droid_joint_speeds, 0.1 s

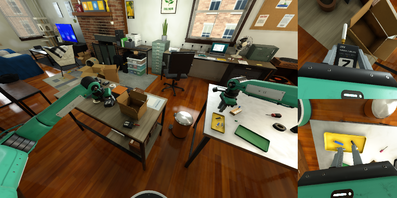R joints 104 60 -121 79 -79 73 -61, 633 -511 198, 0 0 -100, 97 -23 0, 24. L joints 55 46 -47 100 -121 85 48, 683 283 238, 41 -13 -90, 11 -98 19, 54. Torso joints 659. Base. Head 0 40. Camera 140 -1 709, 76 0 -65, 0 -100 0

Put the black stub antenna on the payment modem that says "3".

[-0.36, -0.04, 0.12, -0.55, 0.09, -0.17, -1.55, 0.79, -0.01, -0.21, -0.33, -0.17, -0.94, 0.32, 0.90, 0.60, 0.000, 0.000, 0.000, 0.00, 0.00, 0.00]
